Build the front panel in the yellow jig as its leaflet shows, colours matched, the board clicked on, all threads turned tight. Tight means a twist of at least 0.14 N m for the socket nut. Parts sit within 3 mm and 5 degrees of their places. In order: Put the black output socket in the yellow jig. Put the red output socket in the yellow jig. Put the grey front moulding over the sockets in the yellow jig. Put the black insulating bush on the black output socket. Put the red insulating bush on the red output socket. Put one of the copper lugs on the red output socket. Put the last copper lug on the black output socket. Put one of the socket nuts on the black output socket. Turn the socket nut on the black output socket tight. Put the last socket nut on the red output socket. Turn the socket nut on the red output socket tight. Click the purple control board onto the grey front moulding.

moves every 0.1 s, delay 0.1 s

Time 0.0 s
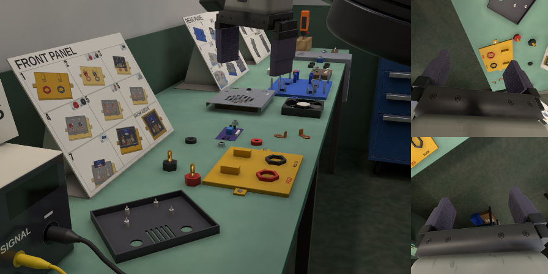C520 R594525518496600499558503582094e676470530 L516531411500600505433496574094e536501331

hold
B500500506
B500500520
B500500539
B500500554
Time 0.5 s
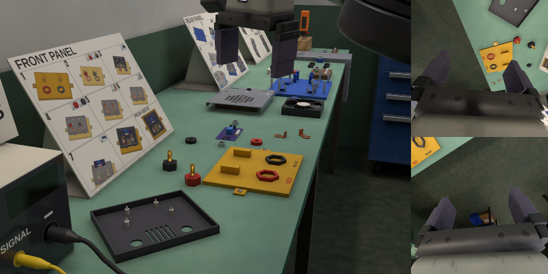C520 R590525516496600499555502584094e673470530 L515531407500600505431496572094e537501329

B500500563
B500500563
B500500556
B500500541
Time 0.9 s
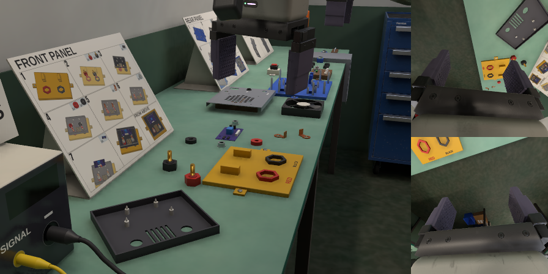C520 R570525503497600499540502592094e651470532 L515531382499600505419496559094e549501310

B500500522
hold
hold
hold
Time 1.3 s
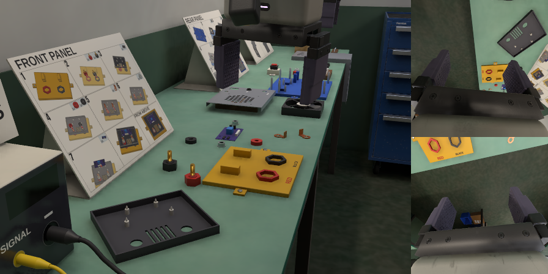C520 R564525498497600499534502594094e640470531 L516531374499600505416496554094e556501302

hold
hold
hold
R500500503
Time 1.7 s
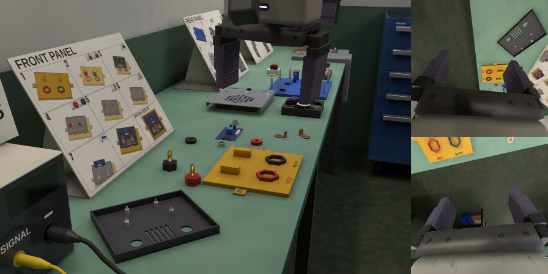C520 R564525498497600499535503594094e640470531 L516531375499600505416496554094e556501303

R499500507499501502500
R497501513498501504500
R496503520497502506500
R496505526496502507500e515520512
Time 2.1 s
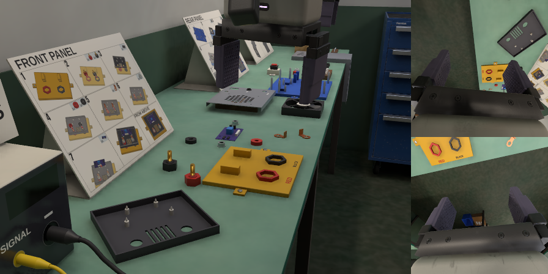C520 R563526503492600496536507593094e643475534 L516531375499600505416496554094e556501303

R495507530496502508500e517524514
R494510534496502509500e516531516
R492516536495502510500e515539518
R490521536494501511500e513545517
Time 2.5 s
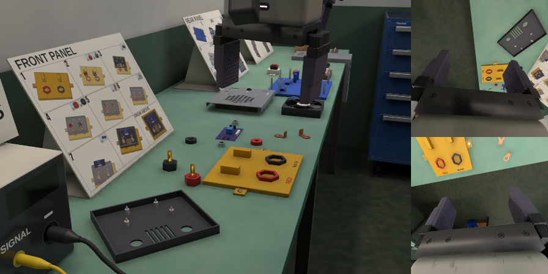C520 R561529515481598491537516592094e648483539 L516531375499600505416496554094e556501303

R487527534495500511500e509549516
R483532530495499511500e502553514
R478537524496497511500e496558512
R472541516497495511500e488559509
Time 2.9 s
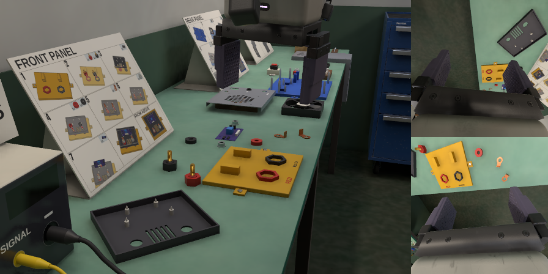C520 R555541528466592483533529590094e651503545 L516531375499600505416496554094e556501303

R466543505498494511500e479557504
R460544495499492510500e472553501
R455542485500489509500e465549496
R449536475502487510500e455544491
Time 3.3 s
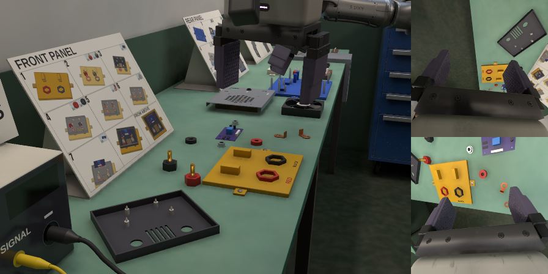C520 R541558529456586476519536592094e644526547 L516532375499600505416496554094e556501303

R447531466504486509500e451539487
R446525459506486509500e449530484
R447518454508485509500e450521482
R450511451509484510500e450513480
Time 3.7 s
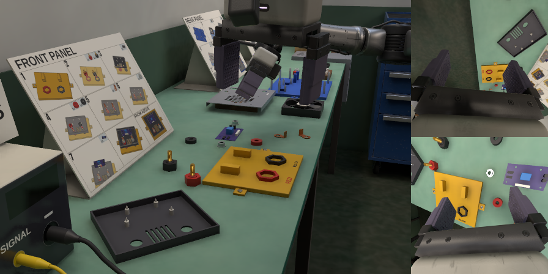C520 R519570514451582471496531595094e624542542 L516532375499600505416497554094e556501303

R453505450509485509500e452508478
R458500452510486509500e455503478
R463496455510487508500e459499478
R469495461509488507500e467496481
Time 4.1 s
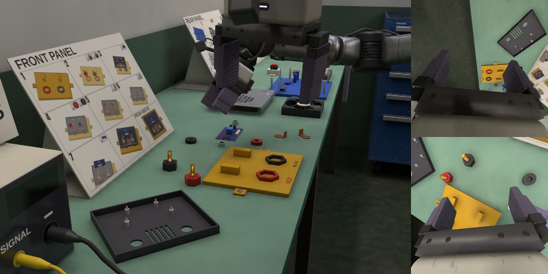C520 R501572494447579471472516595094e605546533 L516531375499600505416496554094e556501303

R475494466508490507500e472495483
R481494473507492506500e478495486
R487495479505494504500e484496489
R492496488503496502500e490497493
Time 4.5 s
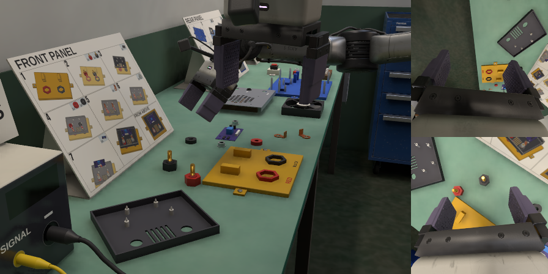C520 R491570481444578472458503591094e592545526 L516531375499600505416496554094e556501303

R496498495e496499497
R499500499e500499500
hold
hold
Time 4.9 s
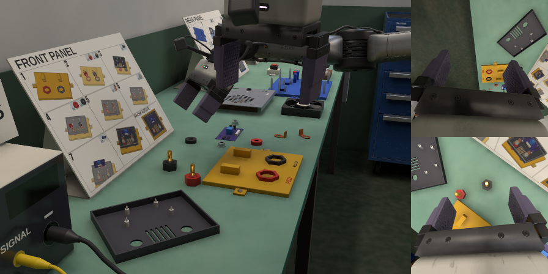C520 R489569479443578472456500590094e590544524 L516531375499600505416496554094e556501303

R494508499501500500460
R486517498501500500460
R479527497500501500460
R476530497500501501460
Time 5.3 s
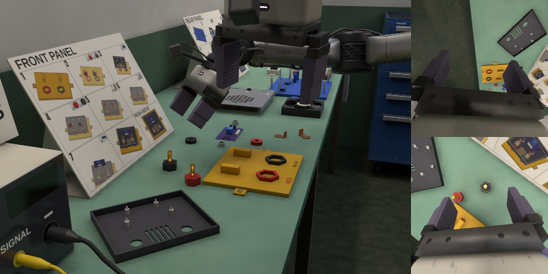C520 R486574478444578473456500590084e588545522 L516531375499600505416496554094e556501303

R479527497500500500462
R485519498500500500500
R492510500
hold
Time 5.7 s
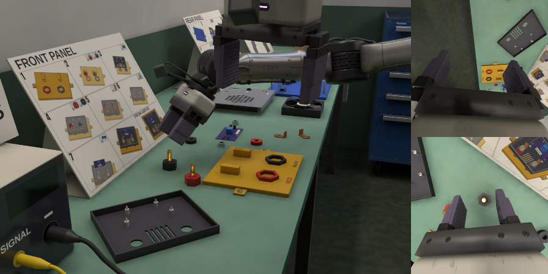C520 R478584477443578473457500590044e582549515 L516531375499600505416496554094e556501303

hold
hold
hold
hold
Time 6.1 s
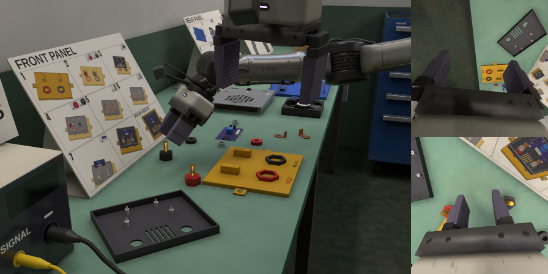C520 R478584477443578473457500590042e582549515 L516531375499600505416496554094e556501303

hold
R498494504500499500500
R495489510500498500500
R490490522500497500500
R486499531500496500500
